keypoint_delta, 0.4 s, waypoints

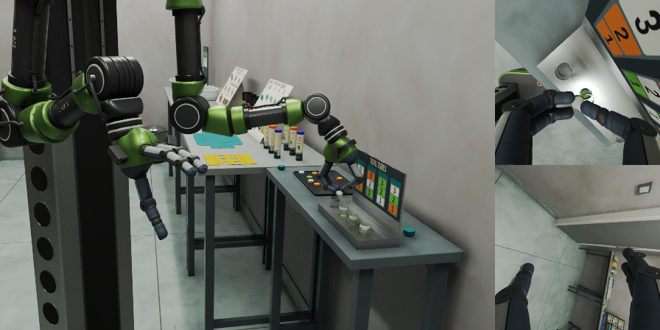R -106 254 731, 65 54 -54, 42 -84 -34, 126, tips 0 -75 146, 12 74 147, -12 74 147. L 260 404 1256, 5 100 -3, 84 -5 -53, 7, tips 0 12 129, 12 -12 130, -12 -12 130. Base. Camera 484, 1 26 97, 100 -3 0

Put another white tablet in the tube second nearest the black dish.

R500500500i500500500m500500500 L500503466497500501509500493t500497498i500502499m500502499 B500500500
